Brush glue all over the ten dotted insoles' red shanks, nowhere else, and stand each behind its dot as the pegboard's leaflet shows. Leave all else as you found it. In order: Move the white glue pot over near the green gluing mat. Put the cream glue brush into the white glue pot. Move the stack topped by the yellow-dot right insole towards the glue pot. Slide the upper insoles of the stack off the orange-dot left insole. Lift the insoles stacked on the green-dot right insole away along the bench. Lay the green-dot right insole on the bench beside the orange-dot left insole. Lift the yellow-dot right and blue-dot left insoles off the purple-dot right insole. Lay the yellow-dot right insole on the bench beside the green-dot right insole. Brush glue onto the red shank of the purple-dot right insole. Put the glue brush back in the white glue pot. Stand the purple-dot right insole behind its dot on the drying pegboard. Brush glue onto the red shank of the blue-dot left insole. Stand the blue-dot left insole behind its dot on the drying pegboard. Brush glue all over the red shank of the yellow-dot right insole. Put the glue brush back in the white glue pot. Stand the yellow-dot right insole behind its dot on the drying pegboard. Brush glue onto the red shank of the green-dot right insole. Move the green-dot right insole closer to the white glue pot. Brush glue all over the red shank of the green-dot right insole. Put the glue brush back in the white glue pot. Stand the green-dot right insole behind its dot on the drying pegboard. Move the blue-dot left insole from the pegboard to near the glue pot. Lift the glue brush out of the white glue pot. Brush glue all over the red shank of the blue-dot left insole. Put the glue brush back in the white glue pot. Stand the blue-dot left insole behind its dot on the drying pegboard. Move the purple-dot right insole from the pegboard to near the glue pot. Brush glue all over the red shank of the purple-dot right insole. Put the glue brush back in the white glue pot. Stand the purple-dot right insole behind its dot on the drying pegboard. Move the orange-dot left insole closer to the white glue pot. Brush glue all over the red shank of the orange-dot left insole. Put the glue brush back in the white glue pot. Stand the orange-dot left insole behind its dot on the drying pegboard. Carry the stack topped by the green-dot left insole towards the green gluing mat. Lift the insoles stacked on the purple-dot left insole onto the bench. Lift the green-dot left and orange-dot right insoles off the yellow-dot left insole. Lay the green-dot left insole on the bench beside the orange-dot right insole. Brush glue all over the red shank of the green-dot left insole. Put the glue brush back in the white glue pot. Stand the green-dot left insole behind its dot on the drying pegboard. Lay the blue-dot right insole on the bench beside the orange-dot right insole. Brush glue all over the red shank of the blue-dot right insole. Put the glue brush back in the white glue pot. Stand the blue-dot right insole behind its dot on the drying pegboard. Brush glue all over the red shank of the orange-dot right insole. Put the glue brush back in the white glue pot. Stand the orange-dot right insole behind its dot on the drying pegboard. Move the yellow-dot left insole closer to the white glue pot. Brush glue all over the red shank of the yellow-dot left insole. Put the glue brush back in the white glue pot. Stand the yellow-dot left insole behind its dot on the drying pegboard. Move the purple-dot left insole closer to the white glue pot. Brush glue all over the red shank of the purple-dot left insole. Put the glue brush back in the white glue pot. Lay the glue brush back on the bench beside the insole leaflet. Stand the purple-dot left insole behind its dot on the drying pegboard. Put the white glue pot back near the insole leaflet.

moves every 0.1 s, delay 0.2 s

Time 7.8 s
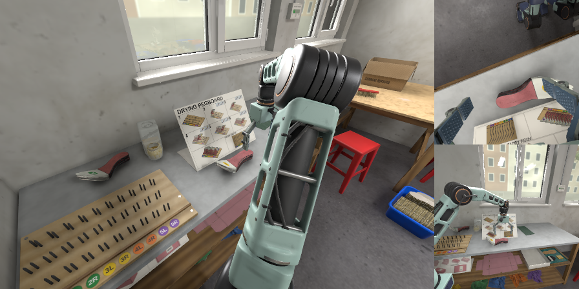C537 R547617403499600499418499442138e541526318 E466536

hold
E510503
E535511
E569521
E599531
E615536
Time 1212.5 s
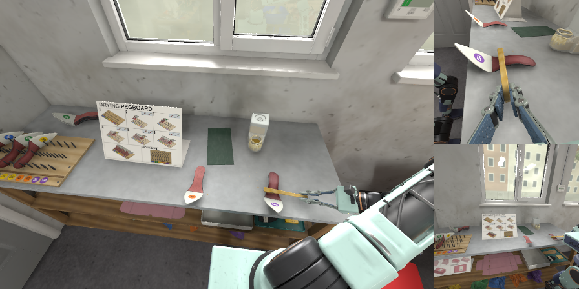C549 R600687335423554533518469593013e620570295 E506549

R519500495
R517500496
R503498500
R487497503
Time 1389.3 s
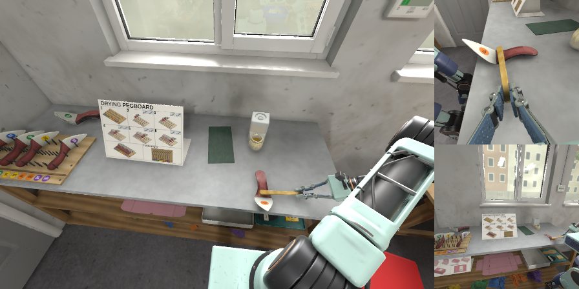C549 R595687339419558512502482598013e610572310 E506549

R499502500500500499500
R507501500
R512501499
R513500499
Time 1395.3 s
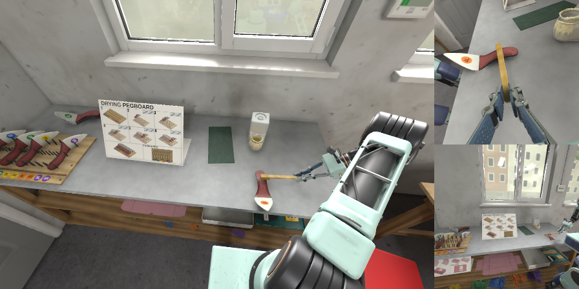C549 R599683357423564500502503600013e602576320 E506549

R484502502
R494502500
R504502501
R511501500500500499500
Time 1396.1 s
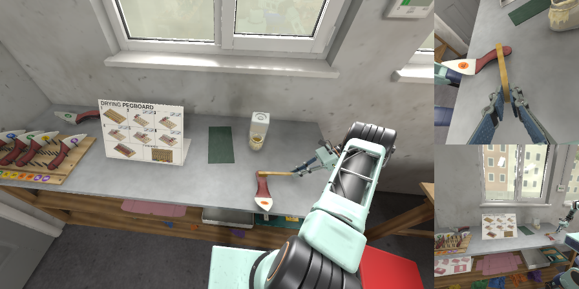C549 R598685363424563487502522598013e599588325 E506549

R504499500
R491497501
R480497502
R477499501500499499500
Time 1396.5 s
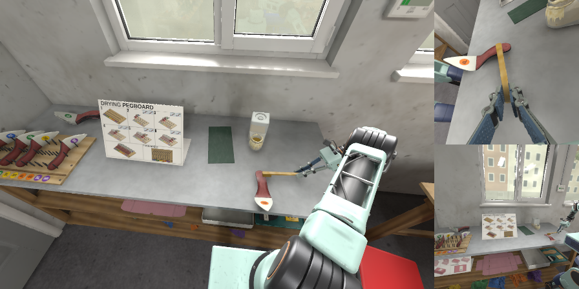C549 R601685363423563488502522598013e601591323 E506549

R483502501e488489508
R494502501
R504502500500500500500
R511501499
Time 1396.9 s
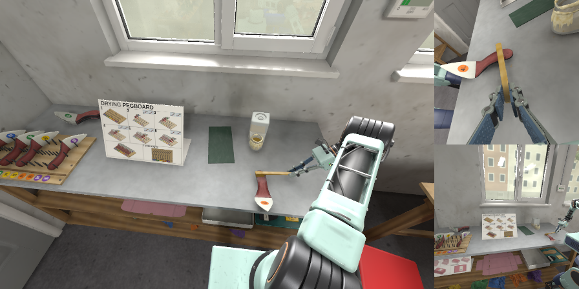C549 R593685363424564487501522598013e597584326 E506549

R514500499
R515500500500500499500
R514500499
R513500499
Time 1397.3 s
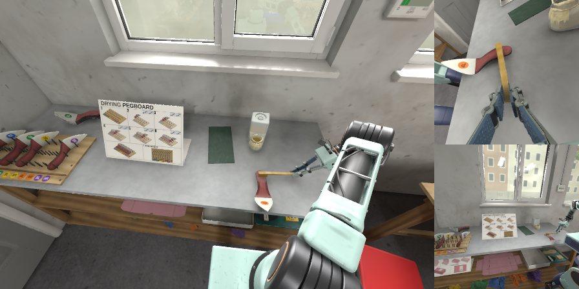C549 R598685363424564487501521598013e598587325 E506549

R504499499
R490497500
R480497502
R477499502
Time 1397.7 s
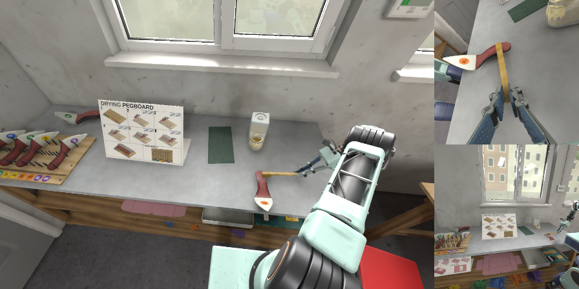C549 R601685363425564487502521598013e600590324 E506549

R483501501
R494502500
R504502500500500499500
R512501499
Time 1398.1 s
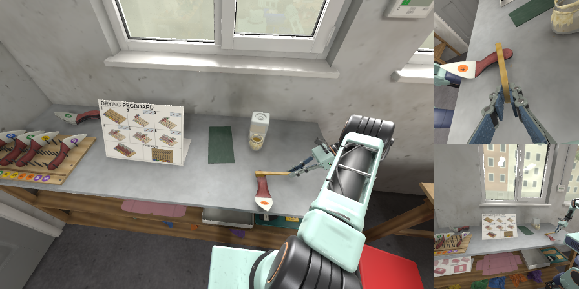C549 R593685363425565487502522598013e596583326 E506549

R515500499
R515500499
R513500500
R512501499500500499500
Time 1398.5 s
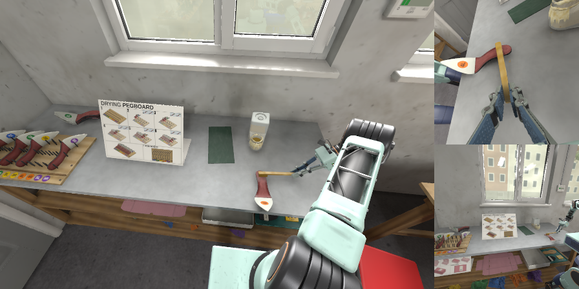C549 R597685363426565487502522598013e598586326 E506549

R505499499
R491496501
R480496502
R477500501500499500500
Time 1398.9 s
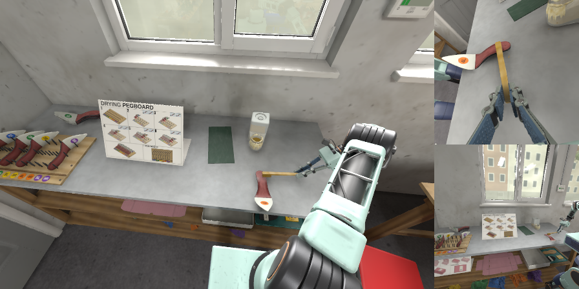C549 R602685363426566487502522598013e599588324 E506549

R483502501
R494502501
R505501500500500499500
R511501499
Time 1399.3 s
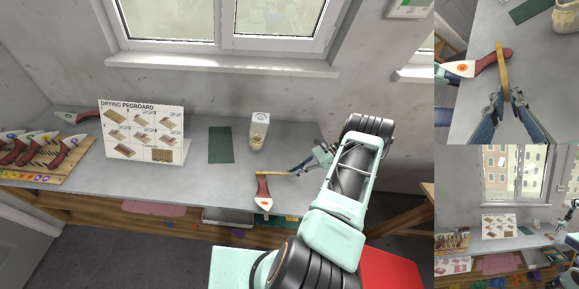C549 R593685364426566487501521598013e595582327 E506549

R514500499
R515500499
R514501499
R512501499
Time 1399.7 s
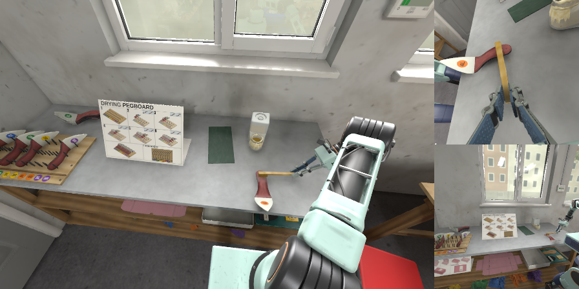C549 R598685363427567487502521598013e597584326 E506549

R504499500
R490496501
R480496502
R477499501
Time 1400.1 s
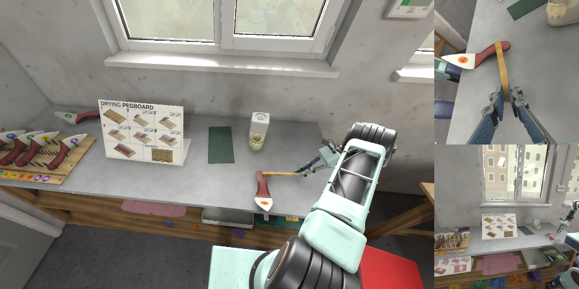C549 R602685363427567487502521598013e599588325 E506549

R483502501
R494503501500499499500
R504502500
R511501499
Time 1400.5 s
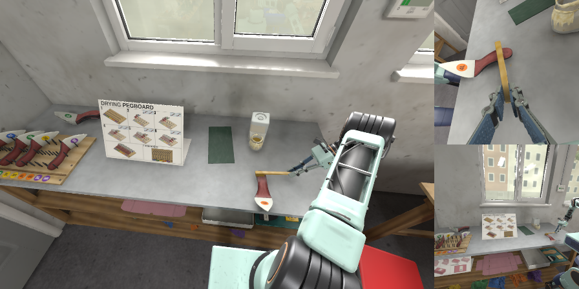C549 R593685364427567487502521598013e595581327 E506549

R515500499
R515500499
R513500499500500499500
R511500499
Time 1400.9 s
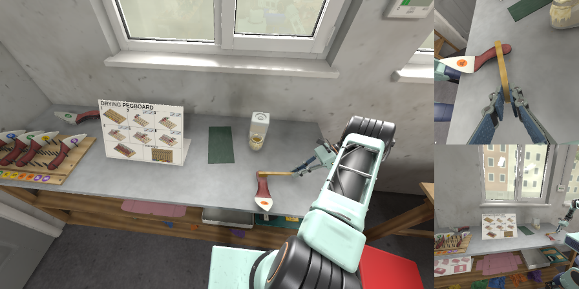C549 R598685363428568486501521598013e597584326 E506549

R508499500
R503497500
R500497500
hold
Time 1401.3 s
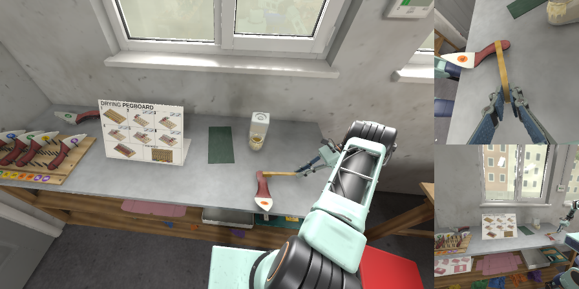C549 R602685363428568486501521598013e599587325 E506549

hold
hold
R498503508500502501500
R494505515
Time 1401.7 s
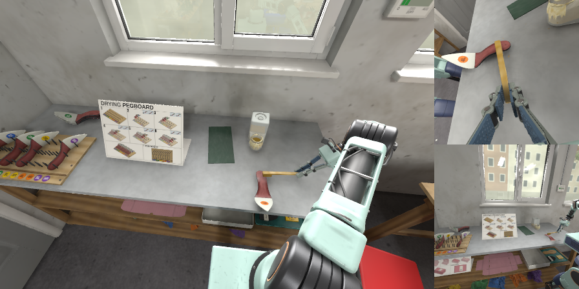C549 R602684363428568486501521598013e599586325 E506549

R485505512500501501500
R478503506500501500500
R486502501
R499502500500500499500
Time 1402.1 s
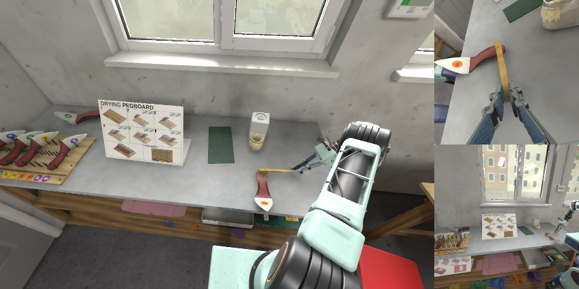C549 R597686368427567487503522598013e597589326 E506549

R510501499
R516500499
R518500499
R517500499
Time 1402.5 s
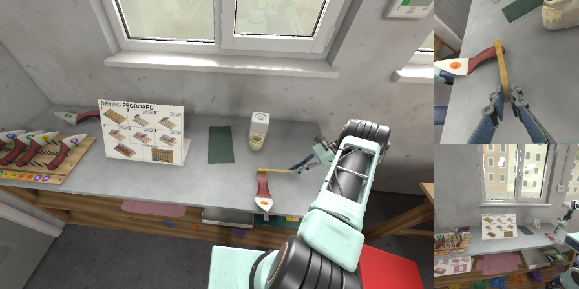C549 R598687368428568487503522598013e596587327 E506549

R516501498500500499500
R512500499
R497498500
R482496502
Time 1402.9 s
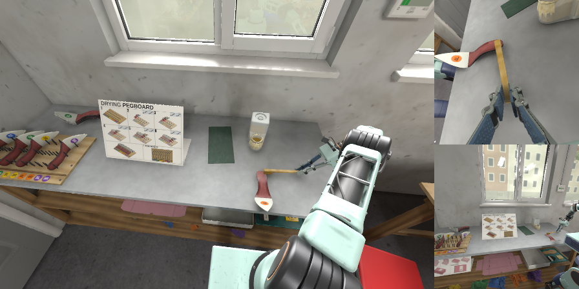C549 R605687367428569487503522598013e600593324 E506549

R473497502e484475511
R474500502e484482511
R486502501
R500502500
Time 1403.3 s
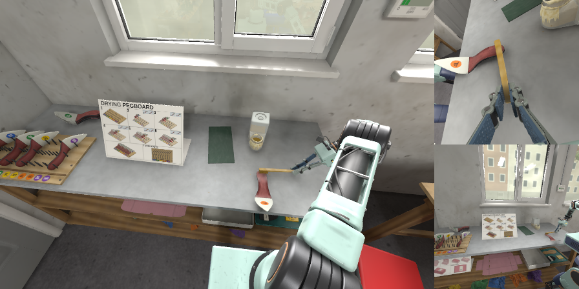C549 R597686368429569488504521598013e597587326 E506549

R509502499500500500500
R515501499
R518500499500500499500
R517500498
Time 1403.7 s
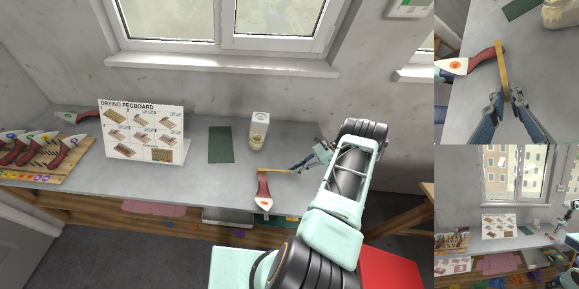C549 R598686368429569487504522598013e595586327 E506549

R516500499
R512500499
R498498500
R481496501
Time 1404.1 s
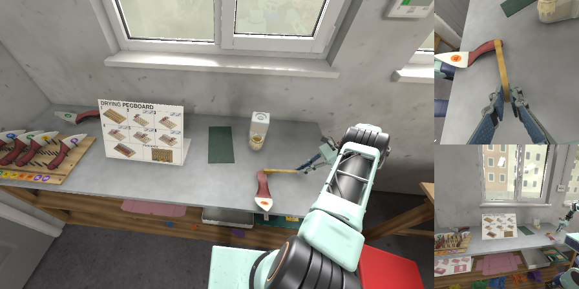C549 R605686367429570487504522598013e599592325 E506549

R473497502
R474501502
R485503501
R499502500500499499500
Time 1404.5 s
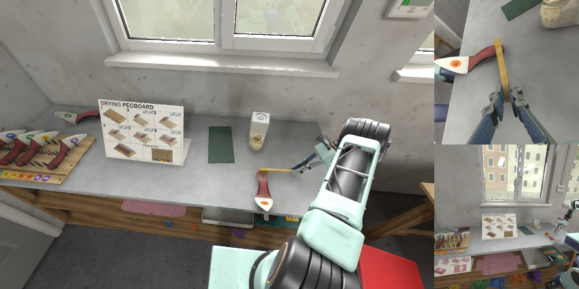C549 R599685368429570488504521598013e596586327 E506549

R510501500
R516500499
R518500498
R518500499
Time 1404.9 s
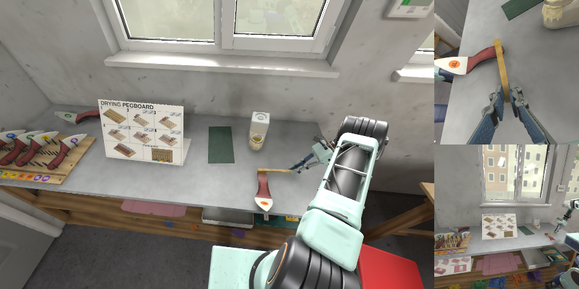C549 R598686368430570487503521598013e595585328 E506549

R516501499
R512500499500500499500
R497498500
R482496502
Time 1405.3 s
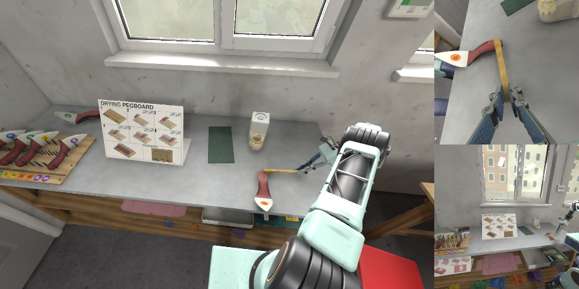C549 R605687367430570487503522598013e598591325 E506549

R473497503
R474500502
R485502500
R499503500500500500500
